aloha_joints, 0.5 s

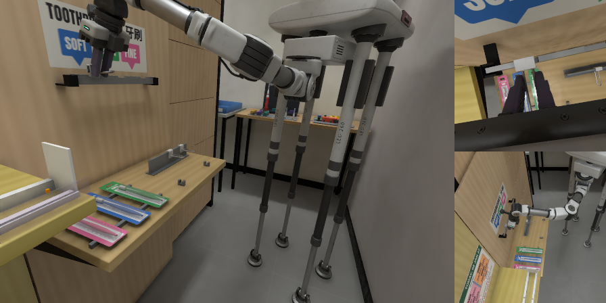R joints -15 99 68 63 -94 -91 12, 872 -246 1106, 18 -35 -92, -89 -47 0, 18. Torso joints 619. Base. Camera 1021 472 1120, -64 -70 -33, -75 65 7
[-0.265, 1.730, 1.193, 1.104, -1.633, -1.582, 0.204, 0.16, 0.619, 0.000, 0.000, 0.000]

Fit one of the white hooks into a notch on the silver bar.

[-0.255, 1.709, 1.211, 1.107, -1.618, -1.556, 0.200, 0.14, 0.619, 0.000, 0.000, 0.000]
